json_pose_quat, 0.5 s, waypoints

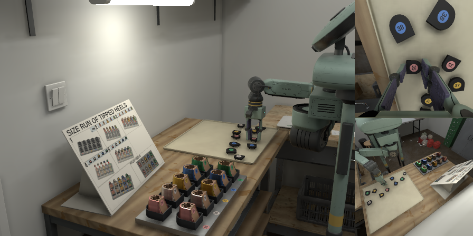R 495 -234 881, 0 0 -100, 99 -12 0, 36. Base. Camera 82 1337 1451, 44 -85 -29, -89 -46 -2
{"arm": {"position": [0.495, -0.234, 0.881], "rotation": [0.002, -0.750, -0.661, 0.001], "gripper": 0.036}, "base": [0.000, 0.000, 0.000]}

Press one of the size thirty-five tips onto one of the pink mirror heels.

{"arm": {"position": [0.495, -0.234, 0.901], "rotation": [0.001, -0.750, -0.662, 0.000], "gripper": 0.025}}
